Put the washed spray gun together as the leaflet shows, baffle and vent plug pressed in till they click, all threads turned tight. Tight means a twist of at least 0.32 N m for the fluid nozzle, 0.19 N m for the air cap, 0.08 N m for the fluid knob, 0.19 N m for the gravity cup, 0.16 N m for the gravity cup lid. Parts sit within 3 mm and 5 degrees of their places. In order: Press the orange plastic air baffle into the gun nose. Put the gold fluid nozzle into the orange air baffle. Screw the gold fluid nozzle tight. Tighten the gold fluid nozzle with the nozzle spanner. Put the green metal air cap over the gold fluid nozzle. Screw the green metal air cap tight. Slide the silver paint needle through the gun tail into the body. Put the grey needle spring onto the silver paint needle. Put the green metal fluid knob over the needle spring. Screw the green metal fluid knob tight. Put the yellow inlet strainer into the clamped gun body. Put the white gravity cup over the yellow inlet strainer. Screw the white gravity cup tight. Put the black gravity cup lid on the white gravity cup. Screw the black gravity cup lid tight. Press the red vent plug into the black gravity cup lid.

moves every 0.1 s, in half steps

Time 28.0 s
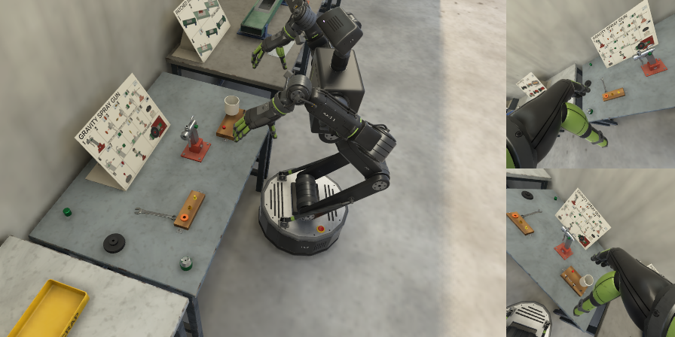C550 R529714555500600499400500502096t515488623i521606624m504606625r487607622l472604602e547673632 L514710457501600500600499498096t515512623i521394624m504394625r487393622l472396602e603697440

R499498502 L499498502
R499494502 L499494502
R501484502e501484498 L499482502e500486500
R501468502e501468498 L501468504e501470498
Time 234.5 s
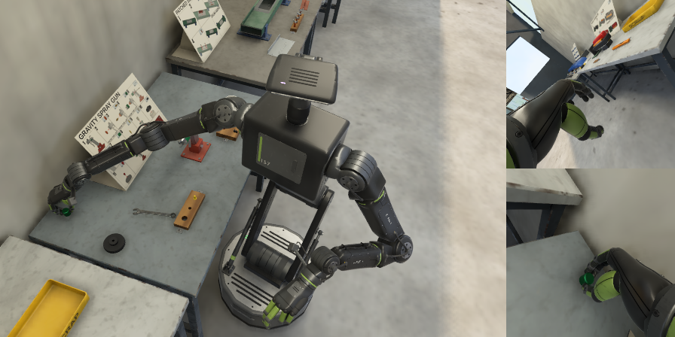C550 R337815449500600500401500483017t515531624i524564625m506562625r490541558l478541552e426747488 L533781341478591464574539554062t515492624i524415626m507414625r490460566l479461560e631768394

R504482501r500501498
R504474501t501516495i499491497l500501499
R509464496499498498500r500501499
R521454492493498494500
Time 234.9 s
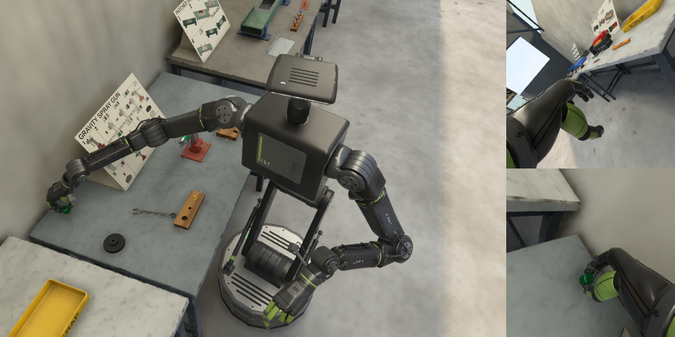C550 R337810448501600500401501483017t515531624i524564625m506562625r490542556l478542551e426746491 L533781341478591464574539554062t515492624i524415626m507414625r490460566l479461560e631768394

R536448485490498491500t502517494e497478547
R550444477487496488500t502518494i498491497m500491496
R563440470482494482500
R570438466481492480500
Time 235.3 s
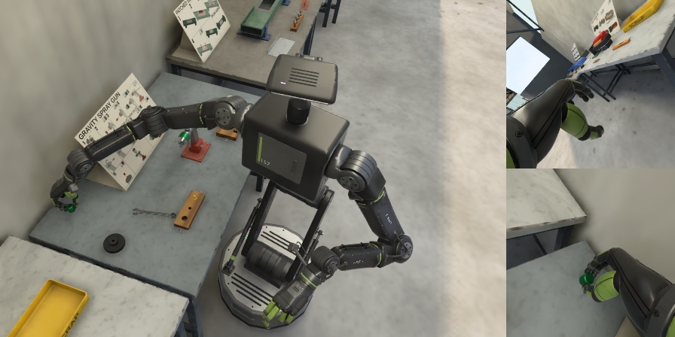C550 R349797442511599488403508479017t515531624i523564625m506562625r490542556l478542551e426741502 L533781341478591464574539554062t515492624i524415626m507414625r490460566l479461560e631769394

R573438465479492479500
R573438463479492479500
R573440465479492477500
R573440465479494477500
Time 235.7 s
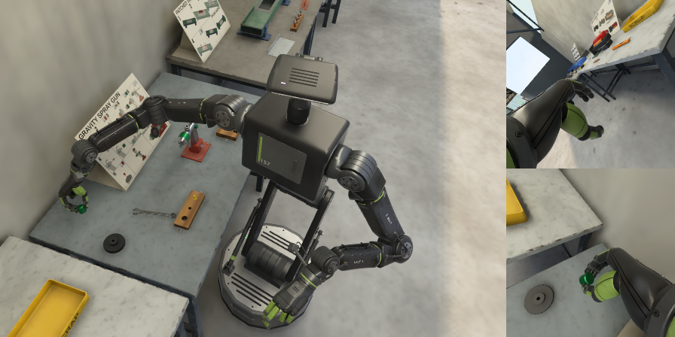C550 R365785434526593475406519471017t515531624i523564625m506562625r490542556l478542551e426735510 L533781341478591464574539554062t515492624i524415626m507414625r490460566l479461560e631769394

R573438463477494479500
R573438463477492479500
R573440465479492477500
R573440465479492477500
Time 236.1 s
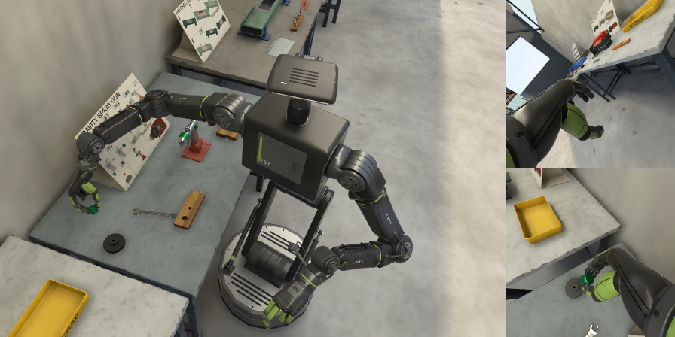C550 R381772425542583463411528463017t515531624i523564625m506562625r490542556l478542551e427732515 L533781341478591464574539554062t515492624i524415626m507414625r490460566l479461560e631769394

R575440464479494479500
R573440463479494479500
R568444466481492480500
R561450470482494482500
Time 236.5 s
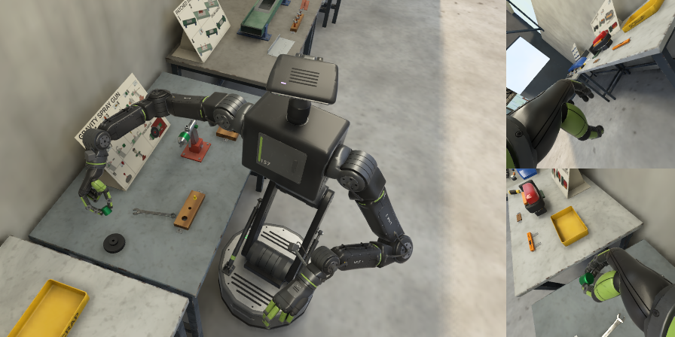C550 R396759417554570454418534454017t515531624i523564625m506562625r490542556l478542551e428733516 L533781341478591464574539554062t515492624i524415626m507414625r490460566l479461560e631769394

R547462476487496488500
R532474484490496491500
R519484491
hold
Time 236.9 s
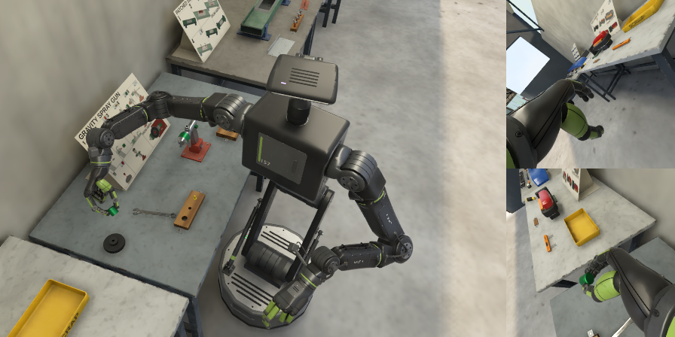C550 R402754414559564451421535450017t515531624i523564625m506562625r490542556l478542551e429734516 L533781341478591464574539554062t515492624i524415626m507414625r490460566l479461560e631769394

hold
hold
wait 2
R502500501
hold
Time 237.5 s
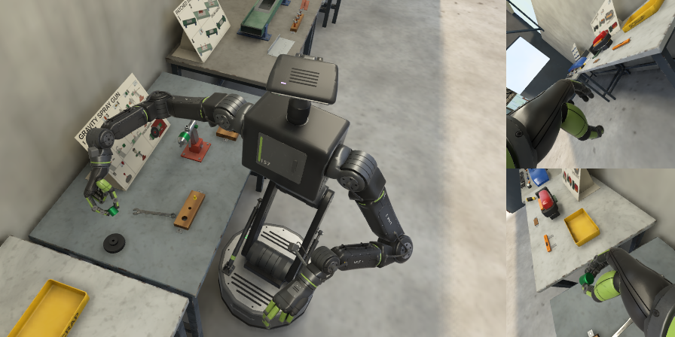C550 R402755414559564451421535450017t515531624i523564625m506562625r490542556l478542551e429734516 L533781341478591464574539554062t515492624i524415626m507414625r490460566l479461560e631769394

hold
hold
B500500498
B498499493
B496499485
